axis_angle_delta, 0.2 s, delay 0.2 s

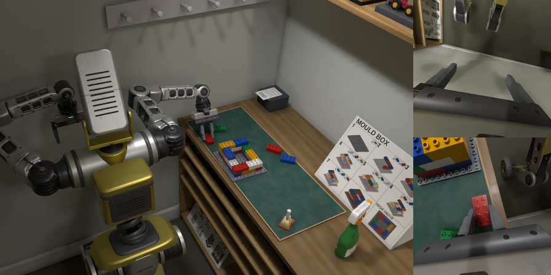R 265 -487 30, -42 2 -91, 6 100 0, 31. L 333 73 175, 0 0 -100, 0 100 0, 110. Base. Camera -1031 236 1216, 68 -38 -63, -46 -89 3

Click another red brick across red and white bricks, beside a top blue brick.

right position: -0.8 0.0 5.1; gripper: 0.0
base: 0.0 0.0 0.0
